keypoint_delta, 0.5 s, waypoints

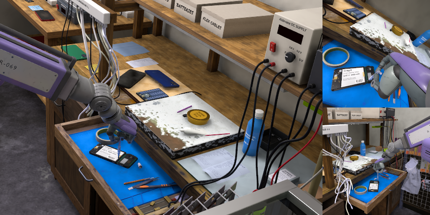R -53 844 1278, -16 98 11, 90 10 43, 0, tips 18 39 103, 19 56 104, 7 33 70, -8 29 64, -17 31 56. Camera 934, 5 48 88, 99 -10 0

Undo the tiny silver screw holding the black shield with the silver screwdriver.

R499504499502501500502500501t503519485i504484489m500500500r500500499l501500500
